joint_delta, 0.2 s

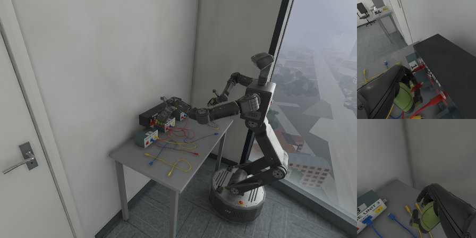R joints 92 39 -121 126 -151 96 2, 480 -191 897, 60 22 -77, 34 -94 0, 11, tips 17 29 106, 18 65 108, 7 44 74, -10 40 66, -22 39 60. L joints 67 37 -64 63 36 -83 115, 660 375 883, 34 -19 -92, -10 -98 16, 1, tips 19 -35 106, 19 -56 108, 6 -45 64, -10 -42 57, -22 -41 52. Torso joints 409. Base. Camera -102 1433 1609, 43 -78 -46, -86 -51 5

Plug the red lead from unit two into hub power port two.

R500500500500500500500499t500500500i500500500m500500500r500500500l500500499 L506497501480515512453499t500496498i501504498m500500500r500500499l500500500 B500500500
